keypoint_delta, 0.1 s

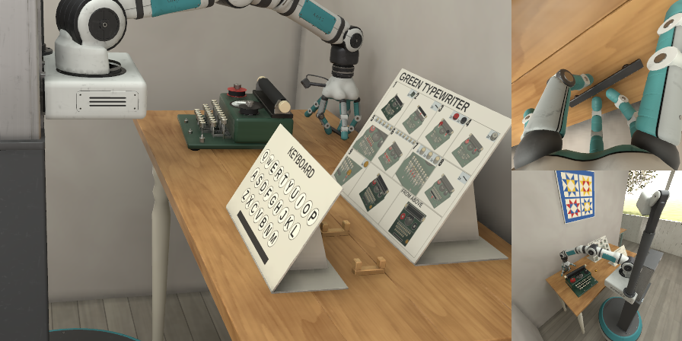R 262 565 2022, 0 100 0, 93 0 37, 32, tips 0 -23 147, 112 -36 130, 15 20 147, -14 20 147, -112 -37 129. Base. Camera 580, 2 33 94, 100 -7 0

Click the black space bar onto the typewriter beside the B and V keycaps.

R500501500509501504491501497t500506500i501500499m497496500r503496500l500500500 B500500500
